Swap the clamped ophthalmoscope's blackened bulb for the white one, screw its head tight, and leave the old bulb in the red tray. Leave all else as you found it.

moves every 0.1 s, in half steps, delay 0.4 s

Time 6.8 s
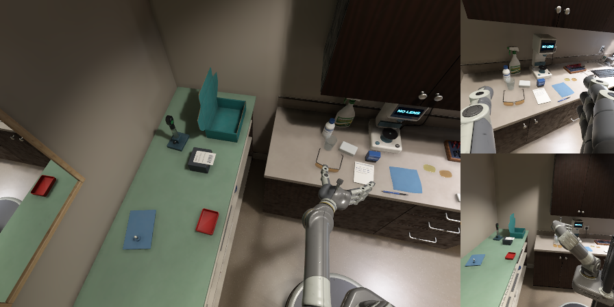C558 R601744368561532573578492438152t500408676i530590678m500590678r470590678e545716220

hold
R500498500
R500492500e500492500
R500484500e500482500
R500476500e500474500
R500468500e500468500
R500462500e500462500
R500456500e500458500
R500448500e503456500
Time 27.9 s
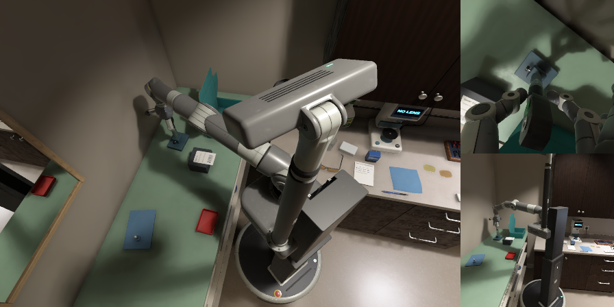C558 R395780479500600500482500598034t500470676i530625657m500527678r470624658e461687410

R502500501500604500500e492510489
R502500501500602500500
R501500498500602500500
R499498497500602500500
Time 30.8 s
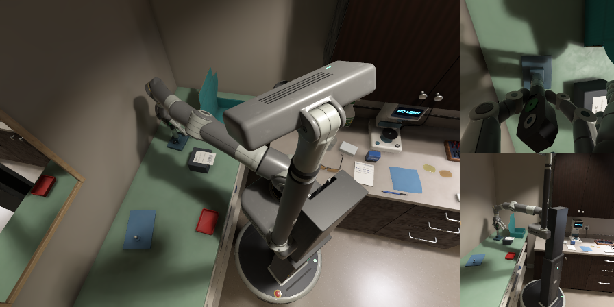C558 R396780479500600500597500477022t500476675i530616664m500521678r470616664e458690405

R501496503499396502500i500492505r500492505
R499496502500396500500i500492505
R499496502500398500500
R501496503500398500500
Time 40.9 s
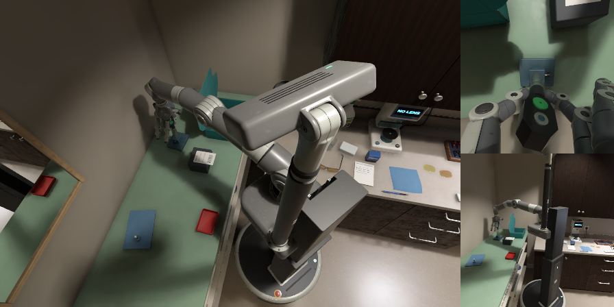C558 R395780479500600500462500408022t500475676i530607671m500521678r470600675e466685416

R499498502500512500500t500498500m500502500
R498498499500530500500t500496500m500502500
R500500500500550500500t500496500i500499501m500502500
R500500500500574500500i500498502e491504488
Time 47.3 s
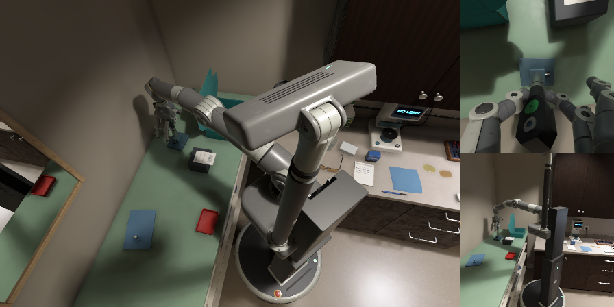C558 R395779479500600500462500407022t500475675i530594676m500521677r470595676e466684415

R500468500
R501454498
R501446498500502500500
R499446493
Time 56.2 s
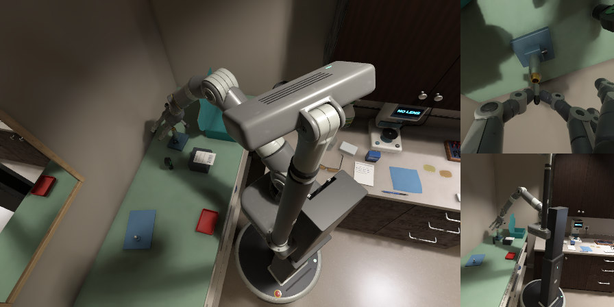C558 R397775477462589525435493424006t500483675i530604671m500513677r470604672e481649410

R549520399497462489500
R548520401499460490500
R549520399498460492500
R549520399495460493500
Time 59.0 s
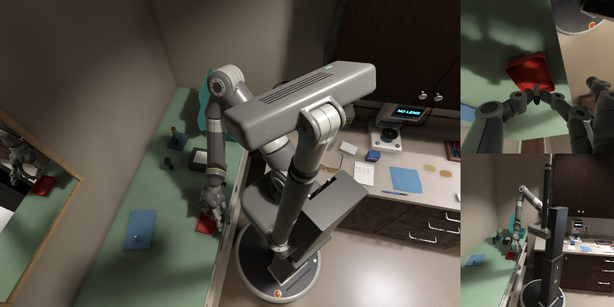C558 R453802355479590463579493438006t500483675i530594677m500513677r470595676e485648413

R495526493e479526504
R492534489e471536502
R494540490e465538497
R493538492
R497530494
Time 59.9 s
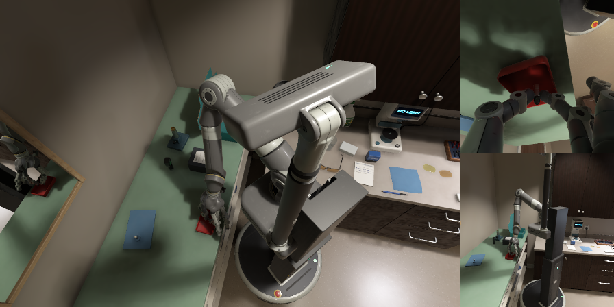C558 R451813352479590463579493438006t500483675i530594677m500513677r470595676e477658414

hold
R502500501500498500500t500508497m500488495
Rt500503499m500496499
R500498500500498500500t500499500m500501500e498496495
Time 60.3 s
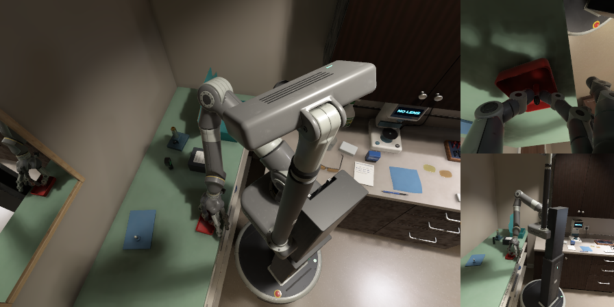C558 R450815352479590463579493438006t500483675i530594677m500513677r470595676e475660413

R500496500t500498500m500502500e498494492
R500494500t500496500m500503500e501492494
R500490500t500496500m500503500
R502484501t500487500i500515492m500513500r500514492
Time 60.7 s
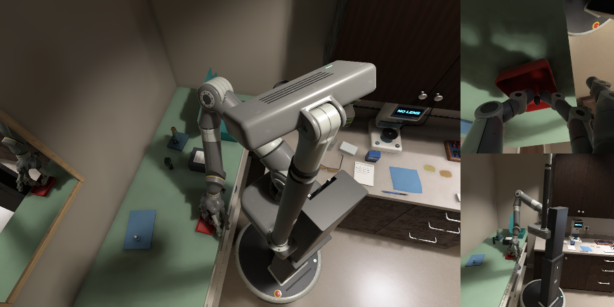C558 R451815352479590463579493439008t500482675i530594677m500514678r470595676e475660413

R503476504t500480500i500520489m500521500r500522487
R503460506i500520488m500520500r500523485
R501446510t500488500i500516489r500516489
R485436506500506500500i500512491r500510492
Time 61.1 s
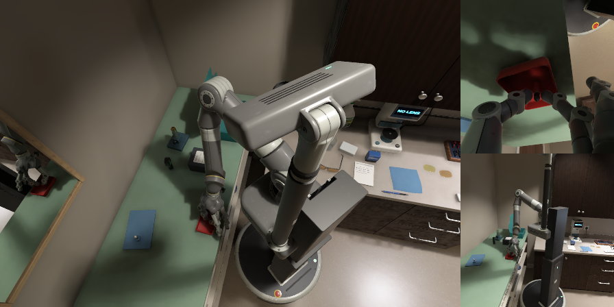C558 R451813352479590463579493440015t500479675i530594677m500517678r470595676e475659412

R460436498501514498500i500508493
R426458484501522498500i500504496r500502498
R397482471501530498500i500503497r500503497
R384496466503534499500i500503497
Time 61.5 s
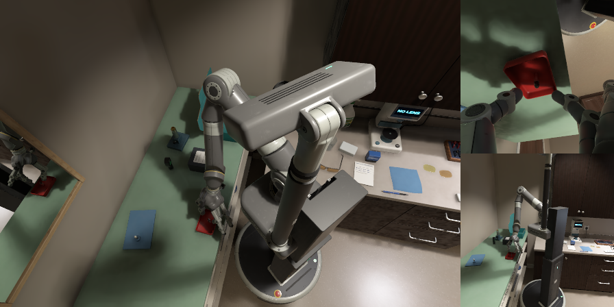C558 R450801354478591463578494438054t500460676i530620661m500538678r470622659e484647411

R381496466502534501500i500503497
R384496466501534503500i500503497r500504496
R385498468501534503500i500503497
R383498467501534503500i500503497
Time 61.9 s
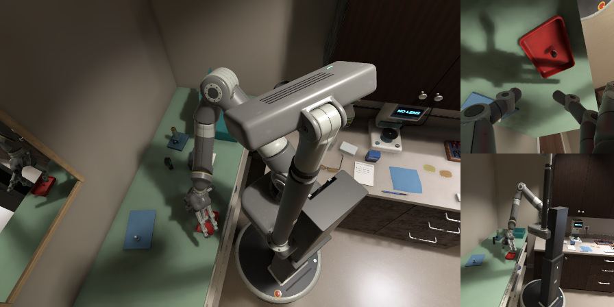C558 R433795350474591468566493425056t500460676i530621661m500539678r470622660e481642402

R382498465500534504500r500504496
R386498467500534504500i500506495r500503497
R388500467499532506500i500507494
R396508470499528506500
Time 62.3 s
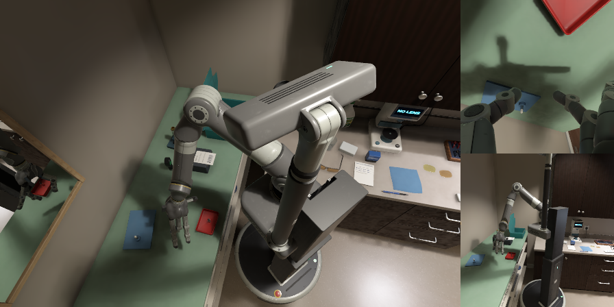C558 R406795343466591476544493410056t500460675i530619662m500539678r470622660e468643384

R411518476500522504500
R440522485503514504500r500503497
R467520493503506504500
R487512499
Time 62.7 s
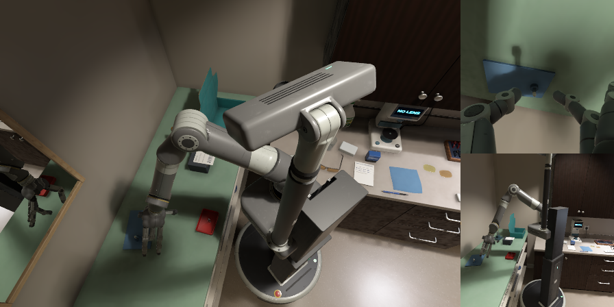C558 R381795336459590484521492403056t500460675i530623659m500539678r470621660e459647364

Rr500503497
hold
hold
R498504499t500504500m500496500r500505495
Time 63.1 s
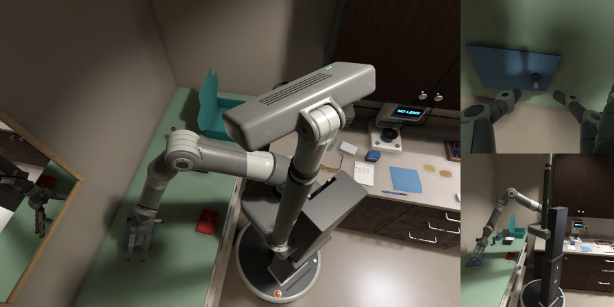C558 R369799333456589488512493401056t500460675i530625657m500539678r470620661e454656352

R494510499m500495500
R488518498t500504500m500495500
R484526496t500504500m500495500
R480532496t500504500m500495500
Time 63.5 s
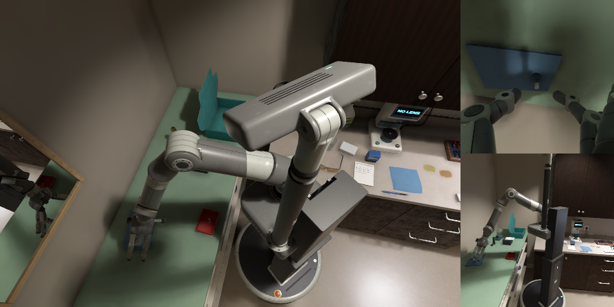C558 R369799333456589488512493401056t500460675i530625657m500539678r470619662e454656352

R478534495t500504500m500495500
R480530496t500504500m500495500
R486528497t500504500m500495500
R491522500t500504500m500495500
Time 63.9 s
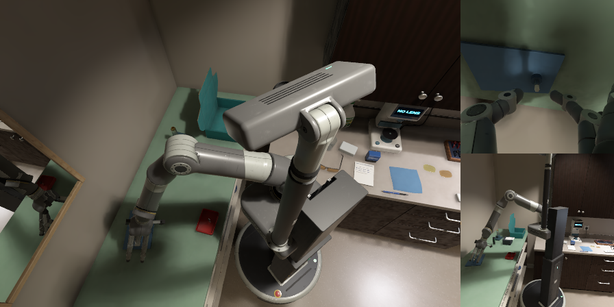C558 R366804333456589488512493401045t500464676i530625657m500533678r470619662e452660352

R496516500t500504500m500495500
R500510500t500504500m500495500
R500506500t500504500m500495500
Rt500504500m500495500
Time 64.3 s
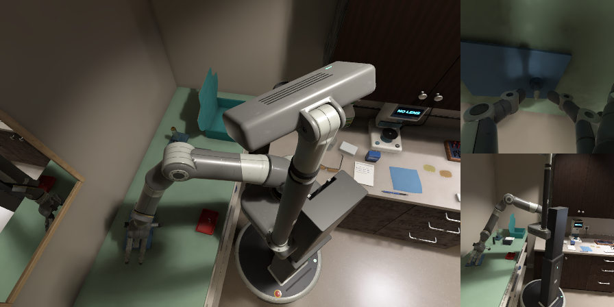C558 R362811332456589489512493401035t500468675i530625657m500527678r470619662e448668351

Rt500504500m500495500
Rt500504500m500495500
Rt500504500m500495500
Rt500504500m500495500
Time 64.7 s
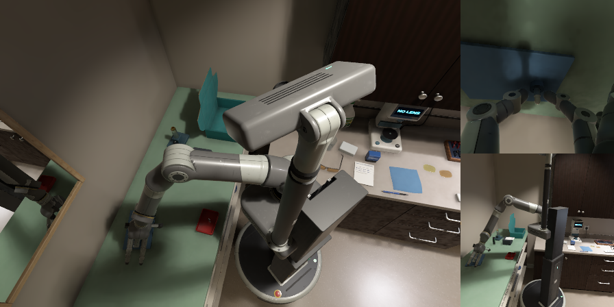C558 R361813332456589489512493401025t500473675i530625657m500521678r470619662e447670351

Rt500504500m500495500
Rt500504501m500500499
Rt500504500m500500499
Rt500504500
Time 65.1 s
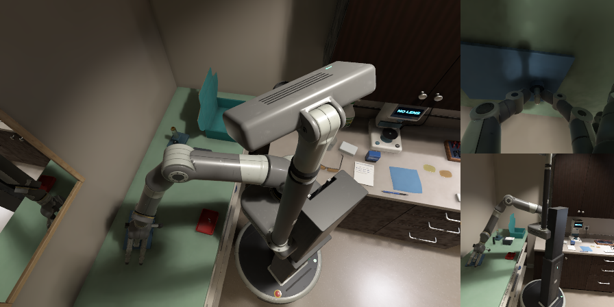C558 R361813332456589488512493401015t500477675i530625657m500516678r470619662e447670351

Rt500505500
Rt500505500
Rt500503499i500499501m500494498r500505496
Rt500506497i500496504m500487495r500501499
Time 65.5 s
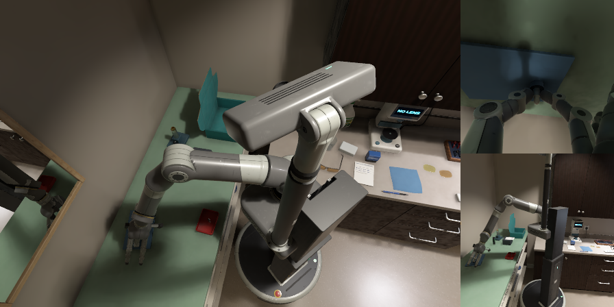C558 R361813332456589488512493401011t500481676i530625657m500515678r470619662e447670351

Rt500509495i500491507m500481492r500497503
Ri500491507r500493506
Rt500509496i500492506m500481492r500493506
Ri500492506r500493505
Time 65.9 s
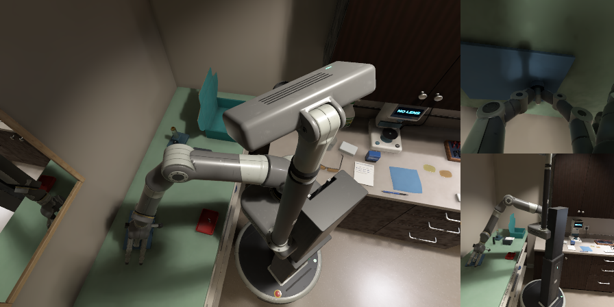C558 R361813332456589488512493401008t500484676i530624658m500515678r470620661e447670351

Ri500492505r500495504
R501494503i500492505r500495503
R501486503i500492505r500497502
R500474500i500492505
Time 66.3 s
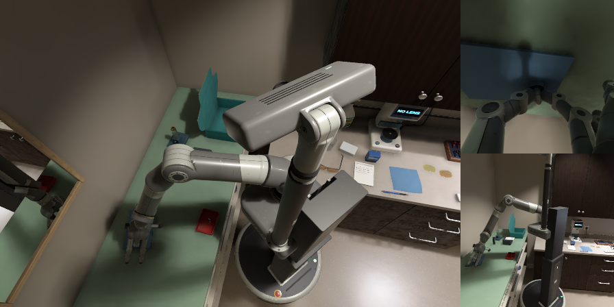C558 R361813332456589488513493401006t500485675i530613666m500515678r470611668e447670351

R502464501i500492504
R503452511498502499500
R507444529498506499500
R514450561499510497500i500496501
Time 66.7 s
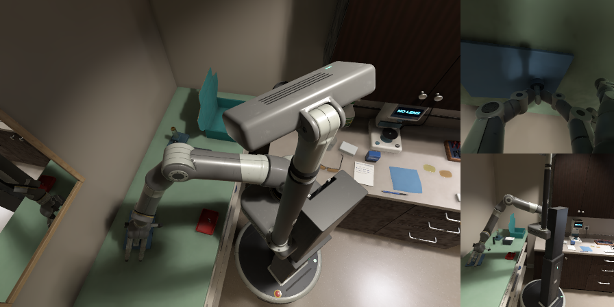C558 R361811332456589488512493401006t500485675i530605672m500514678r470604673e448669351

R520462591502514497500
R522470608500518496500
R524472609499518497500
R524472609499518497500
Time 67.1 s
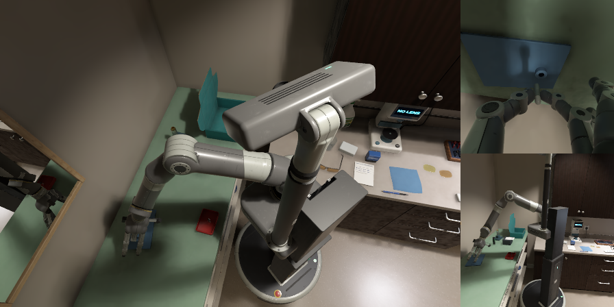C558 R363800336455589489509493401006t500484675i530598675m500514678r470604673e451661353

R526472610502518497500
R523472611502518497500
R523472611501518498500
R525472612501518498500
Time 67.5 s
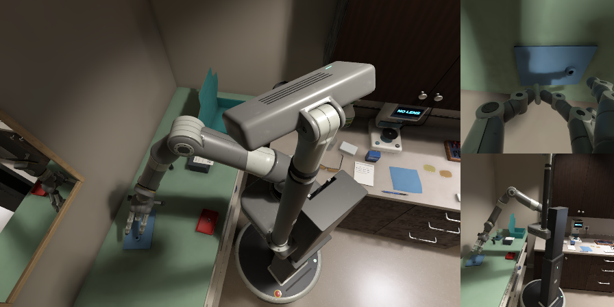C558 R368794360456590495496493400006t500484675i530594676m500514678r470604673e456652363

R526472610501518498500
R524472609500520500500
R524472609500520500500e524486536
R523472611500518500500e522488530
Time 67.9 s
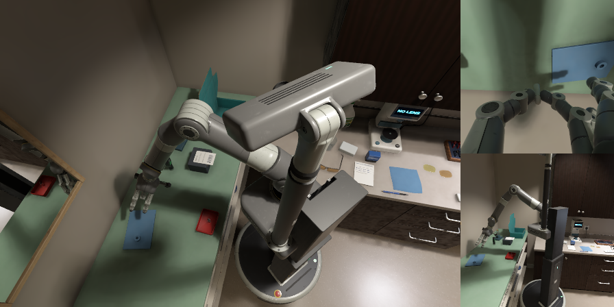C558 R375787387458591502481494402006t500484675i530594676m500514678r470604673e463645376

R523472611500518500500e523490533
R526472610503518499500e522494535
R526472610503518499500e523494533
R523472611502520501500e521498532
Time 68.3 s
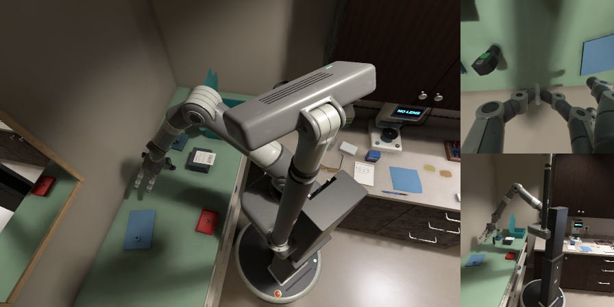C558 R380781409458591508468493405006t500484675i530594676m500514678r470604673e468643383

R523472611501520503500e519500531
R524472609501518503500e517502532
R526472610501518503500e515504531
R526474610501518503500
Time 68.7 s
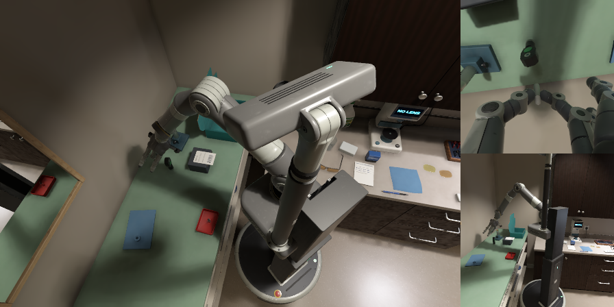C558 R386775433460591514456494411006t500484675i530594676m500514678r470605673e473641391

R523476607502518501500
R522494597502516501500
R516516578501512503500
R511536550501508503500
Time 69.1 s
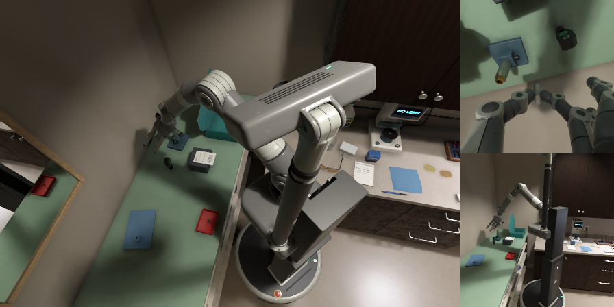C558 R391769458461590520443493418006t500484675i530594676m500514678r470605673e478641398

R504542521
R499534502
R499522497
hold
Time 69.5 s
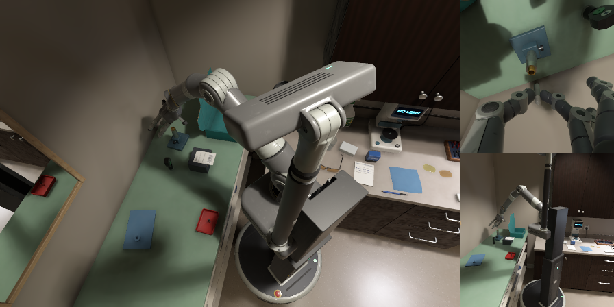C558 R396770477462589524435493424006t500484675i530594676m500514678r470605672e479646406

R503504499
hold
R500500500
hold
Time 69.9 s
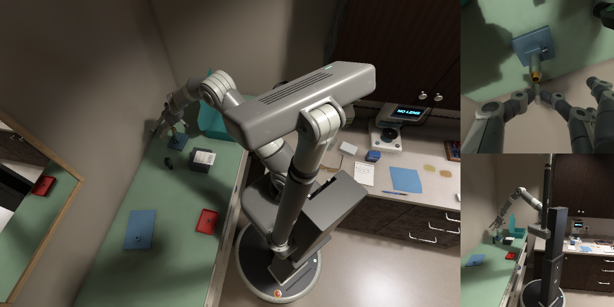C558 R396776478462589525434493425006t500484675i530594676m500514678r470605672e478651409

R502502501
R503506499
R503510499
R501514498
R501516498
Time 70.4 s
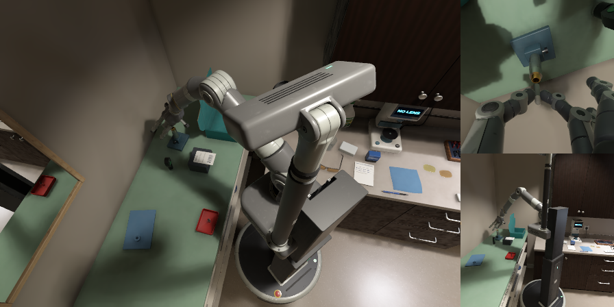C558 R396776478462589525434493425006t500484675i530594676m500514678r470605672e478651409

R500516500
R500512500
R500512500
R500510500
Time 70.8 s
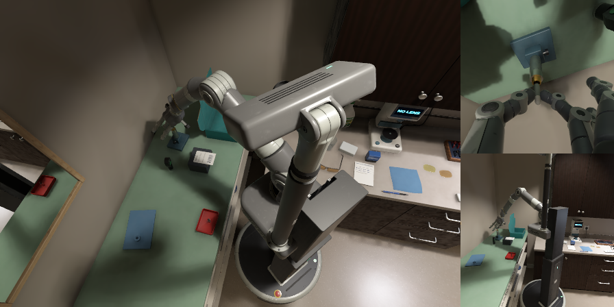C558 R397779478462589525434493425006t500484675i530594676m500514678r470605672e478653410

R500506500
hold
hold
R500500500500498500500t500504498m500491496r500502499
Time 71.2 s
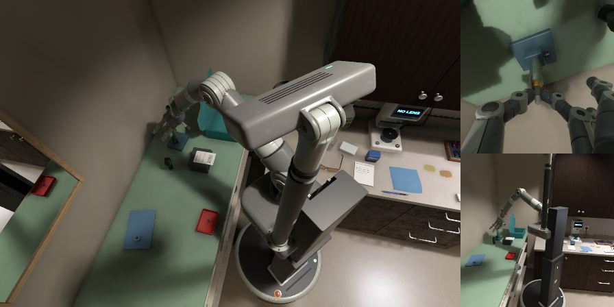C558 R397782478462589525434493425006t500484675i530594676m500514678r470605672e477654411

Rt500501500m500499500r500501500
R502498501500498500500t500499500m500501500
R502496501t500497500m500503500
R500492500t500496500m500503500
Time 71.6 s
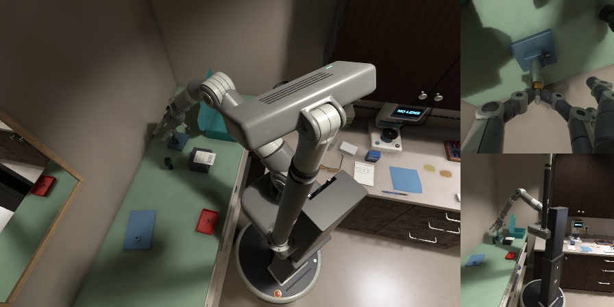C558 R397782478462589525435493425006t500484675i530594676m500514678r470605672e477655412

R500488500t500491500i500509496m500508500r500506496
R503484499t500483500i500519490m500516500r500512491
R506478497t500477500i500518490m500523500r500510493
R508462493501498498500t500473500i500516490m500526500r500513490
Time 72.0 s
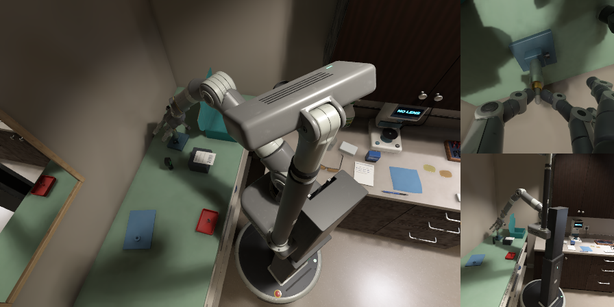C558 R397782478461589524436493424010t500483675i530594676m500516678r470605672e478654412

R508450482500494496500i500513490m500519500r500512491
R500460447500480484500i500511492r500507494
R490484415502462471500t500494500i500507494r500505496e469482444
R479506397502452464500i500504497m500502500r500505495
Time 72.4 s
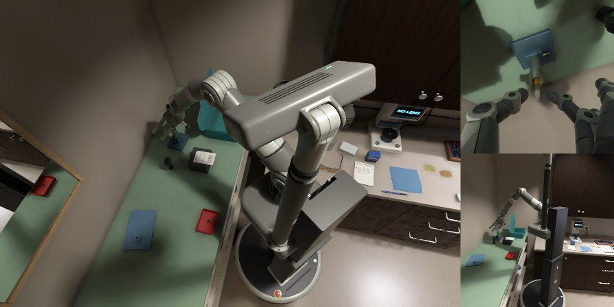C558 R397778478461589525436493424038t500468676i530609668m500530678r470610669e479652411

R474518390498446462500
R477526389495444463500
R476530391492444466500
R477540405490448469500
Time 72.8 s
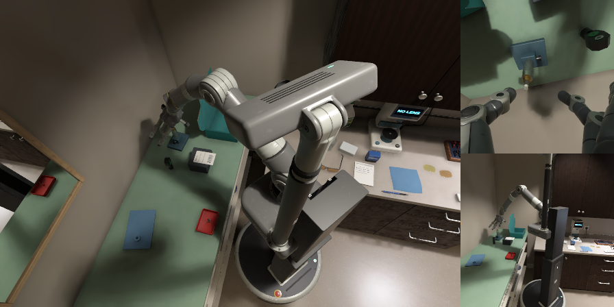C558 R397771467468593520448500414075t500449675i530623658m500548678r470620661e478645403

R482550426489456474500
R492546457493472484500
R496532482497488494500
R500516496498496499500
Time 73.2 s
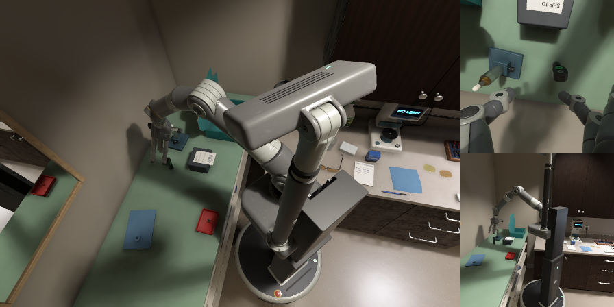C558 R392776443488599507489506401077t500449676i530625657m500549678r470624657e469650395

hold
hold
hold
R501508498t500504500m500496500
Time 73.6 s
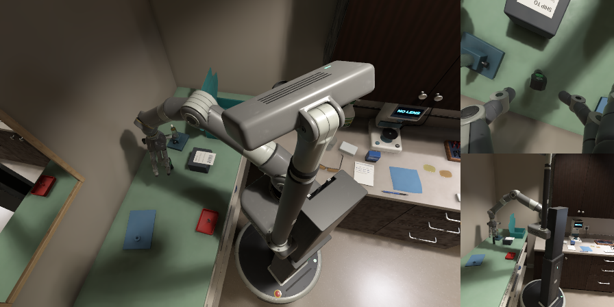C558 R390785432500600501512501401077t500448676i530625657m500549678r470624657e462660395

R501520498t500512500m500488500
R500538500t500512500m500488500
R500552500t500512500m500488500
R502562501t500512500m500488500e483540502
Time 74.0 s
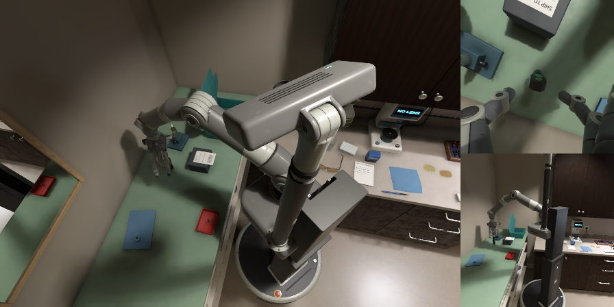C558 R390786432500600500513500401077t500449676i530625657m500549678r470624657e462660395

R500566500500500500500t500504500m500498500
R501568498t500504500i500499501m500494499r500498502
R500566500t500503500i500500499m500496500r500501500
R501552503t500505500m500495500
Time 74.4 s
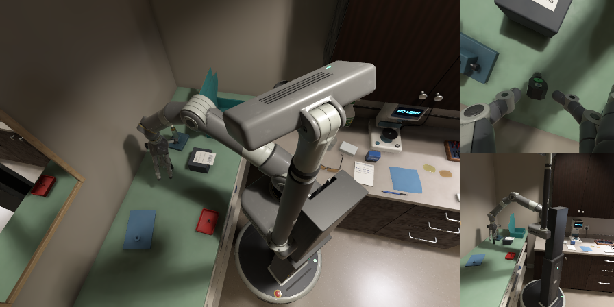C558 R390795432500600500512500401053t500460676i530625657m500536678r470624657e460665396

R502538501t500505500i500501499
R501522498t500504499i500502498m500494499r500498502
R500512500t500502500i500504496m500499500r500499500
Ri500505496
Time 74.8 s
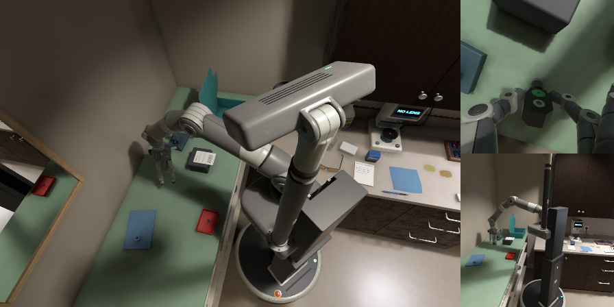C558 R390811432501600500512500401039t500467676i530622660m500529678r470625657e456677398

Rr500501499
Ri500504496
Ri500501499
Rt500504500m500496500
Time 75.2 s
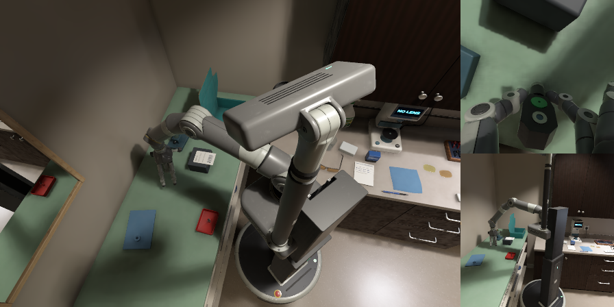C558 R390814432500600500512500401033t500470676i530621660m500526678r470623658e456680398

Rt500505500m500495500
hold
Rt500505500m500495500
Rt500503499m500495498r500499501
Rt500510497i500495504m500484494r500495505
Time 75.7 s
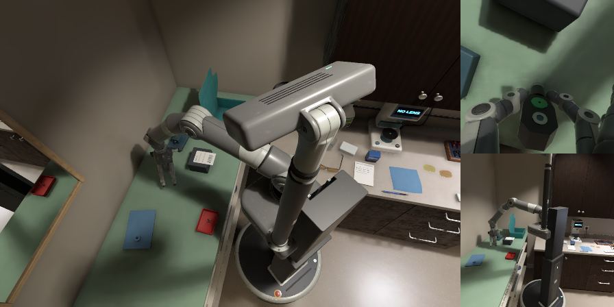C558 R390814432500600500512500401032t500471676i530625657m500526678r470625657e456680398

Rt500517493i500493506m500473488r500493506
Rt500519492i500493506m500471487r500493506
Rt500520492i500492506m500471487r500490508
Rt500519493i500492506r500493505
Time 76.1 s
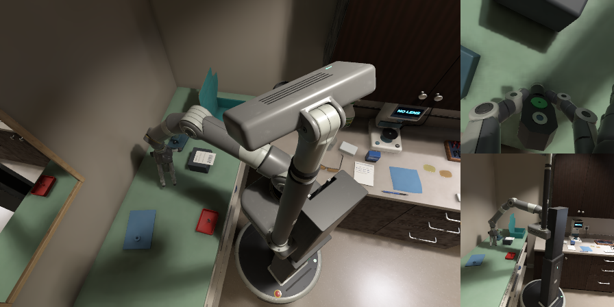C558 R390814432500600500512500401025t500474676i530625657m500523678r470625657e456680398

Ri500492506r500494504
Ri500492505
Ri500492505r500496503
R500496500i500492505r500495503
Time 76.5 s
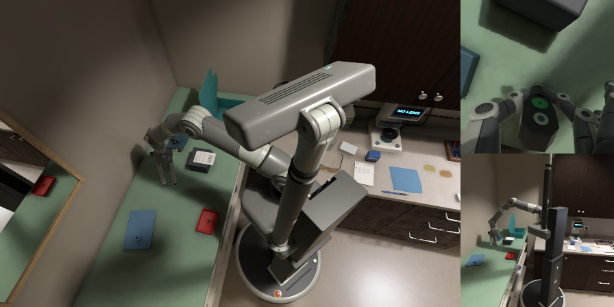C558 R390814432500600500512500401022t500476675i530614665m500521677r470612667e456680398

R500486500i500492505
R501472498i500493504r500499500
R502448501500502500500i500496502r500498501
R503426504r500497501
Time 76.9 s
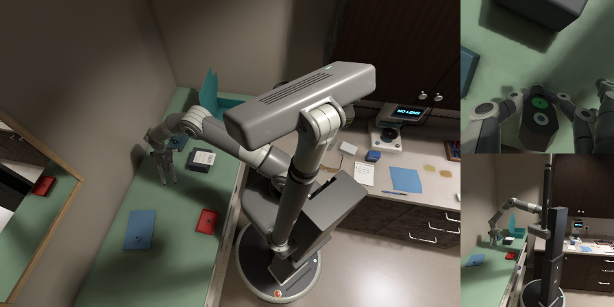C558 R390814432500600500512500401022t500476675i530606671m500522677r470608670e456680398

R502412513500504500500
R502408522500506500500i500498500r500496502
R503408540498508499500r500495502e518460501
R506412558499510497500i500498501r500495502e518472508
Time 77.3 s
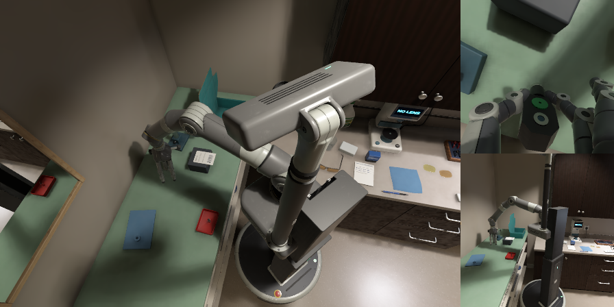C558 R390806432500600500512500401022t500476675i530599675m500522677r470604672e457675398

R507420577499512497500i500498501e520488522
R510430590500514500500r500497501e518500530
R509436599500516500500
R510438602500516500500
